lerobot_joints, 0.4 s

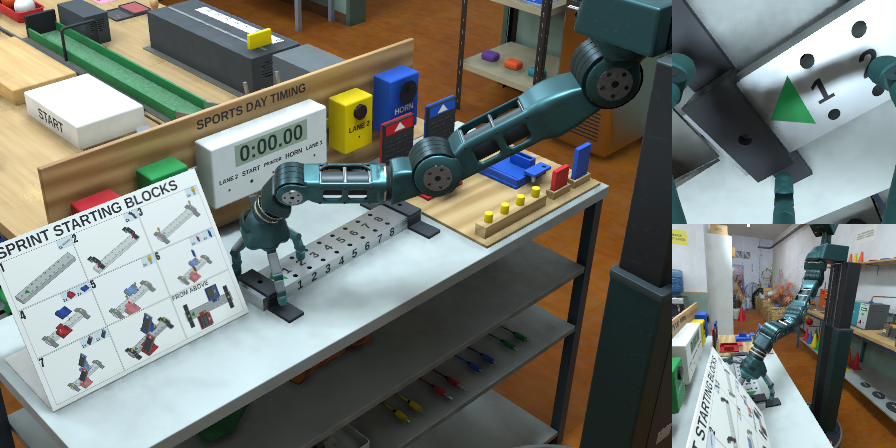R joints -53 52 39 -19 -59 -161, 480 448 41, 3 -15 -99, -81 -58 6, 138, tips 0 -78 153, 65 37 153, -68 39 152. Torso joints 708. Base. Camera -809 1355 1132, 65 -54 -53, -64 -77 0
{"j1.pos": -52.7, "j2.pos": 52.5, "j3.pos": 39.0, "j4.pos": -19.0, "j5.pos": -59.0, "j6.pos": -160.8, "grip.pos": 93, "thumb_x.pos": 0.0, "thumb_y.pos": -77.8, "thumb_z.pos": 152.6, "index_x.pos": 64.6, "index_y.pos": 37.3, "index_z.pos": 153.1, "middle_x.pos": -68.3, "middle_y.pos": 39.4, "middle_z.pos": 152.4, "t1.pos": 708.0, "forward.pos": 0.0, "left.pos": 0.0, "turn_left.pos": 0.0}

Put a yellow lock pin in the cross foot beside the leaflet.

{"j1.pos": -52.6, "j2.pos": 51.5, "j3.pos": 42.8, "j4.pos": -18.4, "j5.pos": -61.7, "j6.pos": -162.0, "grip.pos": 92, "thumb_x.pos": 0.0, "thumb_y.pos": -76.5, "thumb_z.pos": 152.6, "index_x.pos": 65.8, "index_y.pos": 38.1, "index_z.pos": 152.3, "middle_x.pos": -66.2, "middle_y.pos": 37.9, "middle_z.pos": 152.4, "t1.pos": 708.0, "forward.pos": 0.0, "left.pos": 0.0, "turn_left.pos": 0.0}
